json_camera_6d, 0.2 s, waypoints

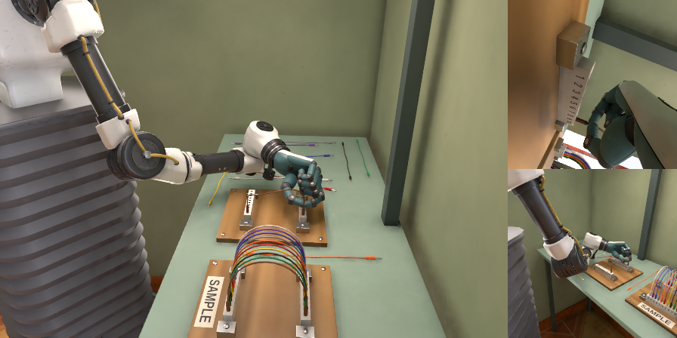R 106 80 891, -7 73 -68, 100 2 -9, 0, tips 17 41 106, 19 51 108, 7 45 63, -10 41 57, -22 42 51. Base. Camera 513, -1 -90 -44
{"arm": {"position": [0.106, 0.080, 0.891], "rotation": [0.057, 0.684, 0.727, 0.996, 0.016, -0.093], "gripper": 0.000, "thumb": [0.017, 0.041, 0.106], "index": [0.019, 0.051, 0.108], "middle": [0.007, 0.045, 0.063], "ring": [-0.010, 0.041, 0.057], "little": [-0.022, 0.042, 0.051]}, "base": [0.000, 0.000, 0.000]}

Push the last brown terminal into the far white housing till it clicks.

{"arm": {"position": [0.106, 0.083, 0.891], "rotation": [0.045, 0.685, 0.727, 0.996, 0.029, -0.089], "gripper": 0.000, "thumb": [0.018, 0.043, 0.103], "index": [0.020, 0.051, 0.104], "middle": [0.006, 0.044, 0.067], "ring": [-0.010, 0.040, 0.063], "little": [-0.021, 0.040, 0.054]}, "base": [0.000, 0.000, 0.000]}
